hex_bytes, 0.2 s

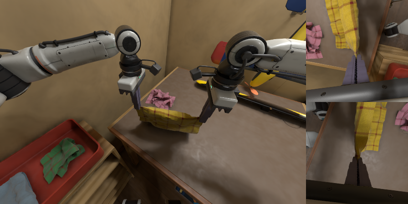R 199 335 242, 1 100 1, 25 -1 97, 2. L -70 335 311, 0 100 1, -26 1 -97, 3. Base. Head 0 45. Camera 1306, 0 71 71, 100 0 0

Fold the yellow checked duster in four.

7FD6B48D3800800800FA280494D8CD800800800F76800800800800800
